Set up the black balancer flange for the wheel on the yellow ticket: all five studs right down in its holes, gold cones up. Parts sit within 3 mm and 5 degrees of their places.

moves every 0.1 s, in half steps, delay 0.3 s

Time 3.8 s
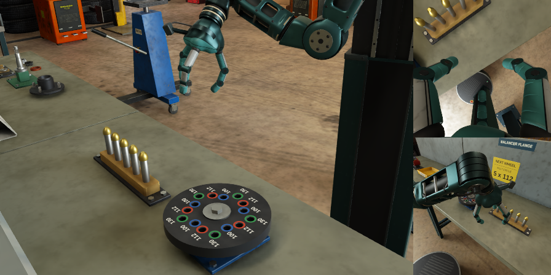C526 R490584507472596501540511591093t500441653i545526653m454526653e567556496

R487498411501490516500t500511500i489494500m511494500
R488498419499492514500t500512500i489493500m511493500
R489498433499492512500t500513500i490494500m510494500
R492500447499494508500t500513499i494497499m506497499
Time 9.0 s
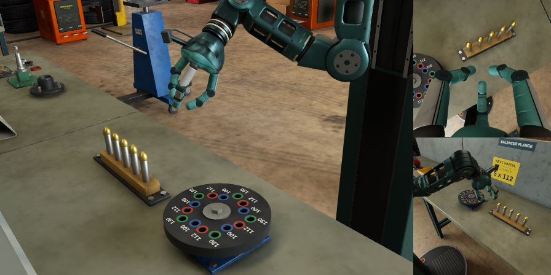C526 R483582474450587498527517595030t500477653i520512652m480512652e574562473

R514500472500490500500 B507500478
R514500472500490500500 B506500479
R515500473500490500500 B506500480
R513500476500492500500 B506500480
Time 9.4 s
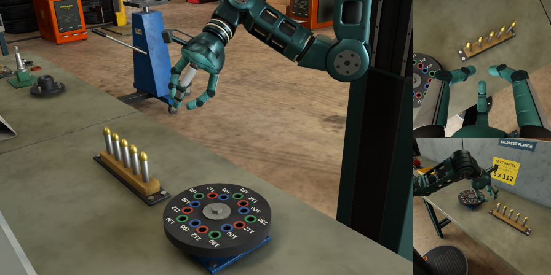C526 R483582474450587499526517595030t500477653i520512652m480512652e574562472

R513500475499492498500 B506500481
R511500476499492498500 B505500482
R512500478498492501500 B505500483
R512500478498492501500 B505500484
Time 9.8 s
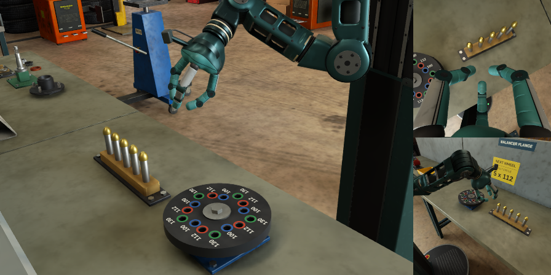C526 R483582473450587499526517595030t500477653i520512652m480512652e574562471

R510500479500494500500 B505500485
R511500480500494500500 B504500486
R509500481500494500500 B504500487
R508500484500494500500 B504500488
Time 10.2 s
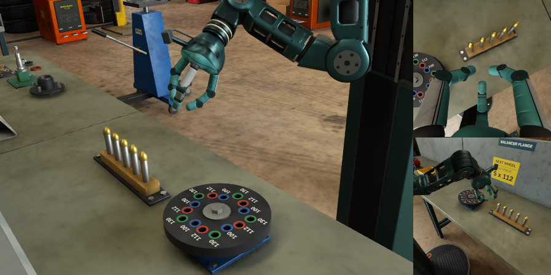C526 R483582473450587497525517595030t500477653i520512652m480512652e574561470

R506500485500494500500 B503500489
R506500485 B503500490
R507500487500496500500 B502500492
R506500488500496500500 B502500493
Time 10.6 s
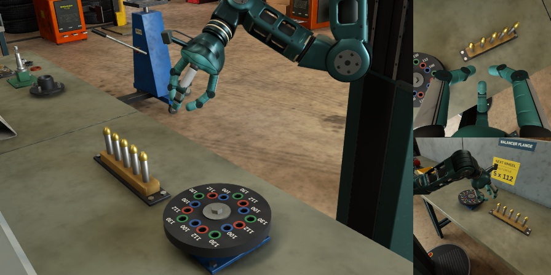C526 R483582472450587498525517595030t500477653i520512652m480512652e573561470

R504500489500496500500 B502500494
R505500491500496500500 B502500495
R504500492
R502500493500498500500 B500500498
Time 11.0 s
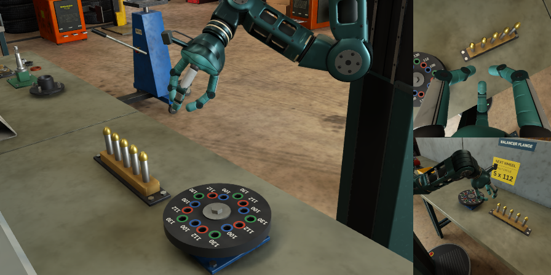C526 R483582471450587497524517595030t500477653i520512652m480512652e574561470

R501498494
hold
R500500497500498500500
hold
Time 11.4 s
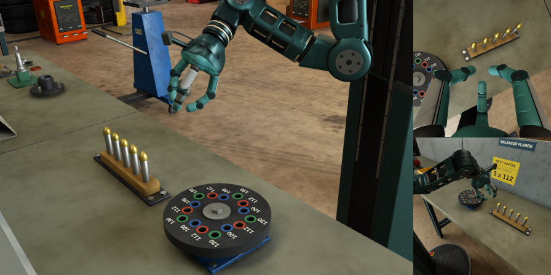C526 R483582471450587497523517596030t500477653i520512652m480512652e574561470

hold
hold
hold
R498508494
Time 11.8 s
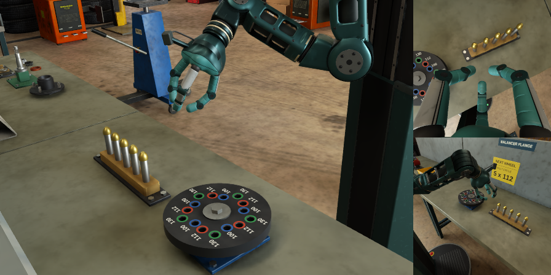C526 R484582470450587496523517596030t500477653i520512652m480512652e574561470

R494516489500498500500
R491522486
R491522486500498500500
R493518488500496500500
R494514489
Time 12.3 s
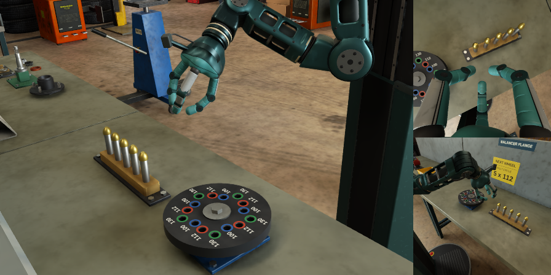C526 R483584469450587496522517596030t500477653i520512652m480512652e574561470

R495510494
R497506497
hold
hold
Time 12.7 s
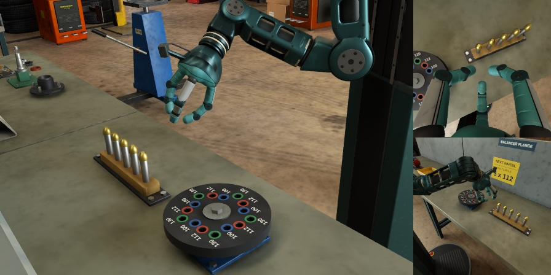C526 R481588466450587495520517597030t500477653i520512652m480512652e574561471

R485500497496512493500
R470500492496522485500
R464500488495528481500
R468500490495528481500
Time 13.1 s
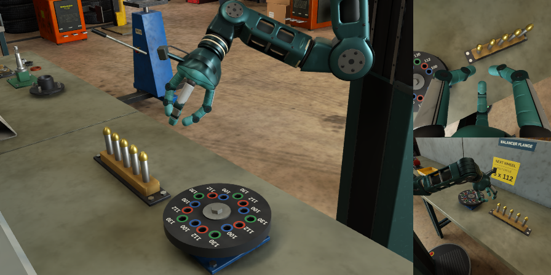C526 R481589466450587495520517597030t500477653i520512652m480512652e574561471

R471500493493530482500
R474502493493530482500
R475502492493528482500
R475502492495528481500
